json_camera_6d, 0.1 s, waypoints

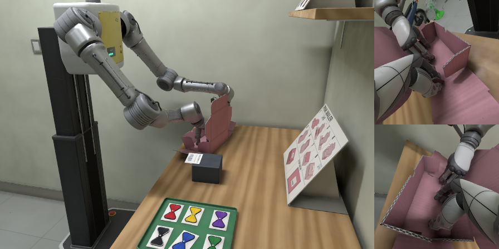R 85 99 1493, 2 94 35, 69 -26 67, 59, tips 12 13 134, 24 88 135, 6 89 135, -11 89 131. L 179 58 1599, 18 92 36, 50 -40 77, 0, tips 18 -44 132, 26 -57 134, 7 -58 133, -11 -58 131. Base. Camera 1430, -1 -94 -35
{"right": {"position": [0.085, 0.099, 1.493], "rotation": [-0.719, -0.227, 0.656, 0.694, -0.260, 0.671], "gripper": 0.059, "thumb": [0.012, 0.013, 0.134], "index": [0.024, 0.088, 0.135], "middle": [0.006, 0.089, 0.135], "ring": [-0.011, 0.089, 0.131]}, "left": {"position": [0.179, 0.058, 1.599], "rotation": [-0.846, -0.042, 0.531, 0.501, -0.401, 0.767], "gripper": 0.000, "thumb": [0.018, -0.044, 0.132], "index": [0.026, -0.057, 0.134], "middle": [0.007, -0.058, 0.133], "ring": [-0.011, -0.058, 0.131]}, "base": [0.000, 0.000, 0.000]}

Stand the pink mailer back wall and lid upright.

{"right": {"position": [0.084, 0.116, 1.497], "rotation": [-0.713, -0.237, 0.660, 0.702, -0.256, 0.665], "gripper": 0.044, "thumb": [0.014, 0.025, 0.133], "index": [0.024, 0.086, 0.135], "middle": [0.006, 0.090, 0.137], "ring": [-0.011, 0.089, 0.131]}, "left": {"position": [0.181, 0.073, 1.602], "rotation": [-0.847, -0.058, 0.528, 0.506, -0.390, 0.769], "gripper": 0.000, "thumb": [0.020, -0.071, 0.119], "index": [0.022, -0.045, 0.128], "middle": [0.006, -0.053, 0.130], "ring": [-0.011, -0.054, 0.130]}, "base": [0.000, 0.000, -0.001]}
